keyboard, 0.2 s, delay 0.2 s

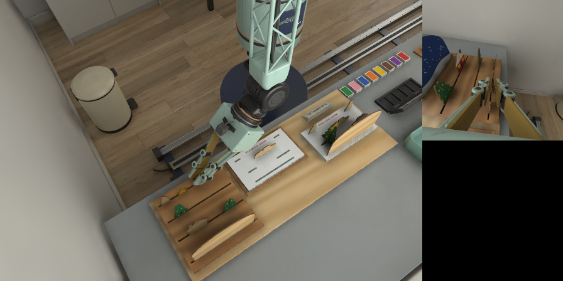R -112 891 405, -59 71 -38, -54 0 84, 16. Camera 965, -7 86 51, 100 8 0

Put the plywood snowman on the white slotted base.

> x16
